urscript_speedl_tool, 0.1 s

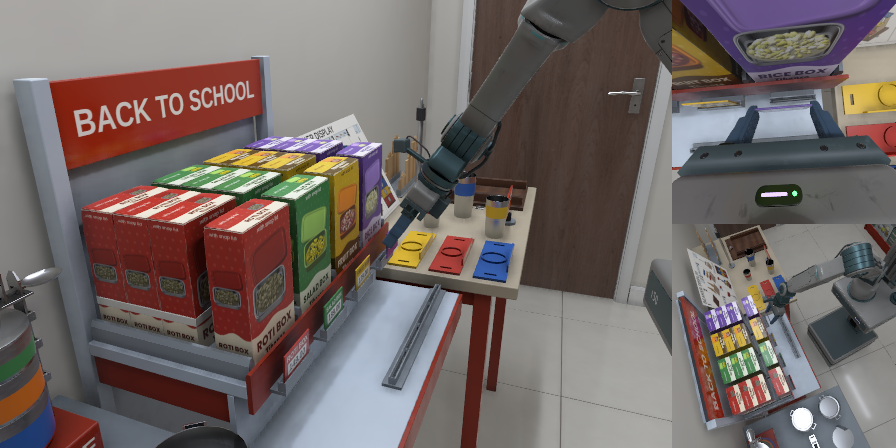R 109 363 908, -49 85 21, 39 0 92, 69. Base. Camera 478, -1 35 94, 100 2 0

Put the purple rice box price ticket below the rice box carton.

speedl(in_tool([0.038, 0.034, 0.042, 0.00, 0.00, 0.00]), a=5)
rq_move(106)
set_base([0.000, 0.000, 0.00])
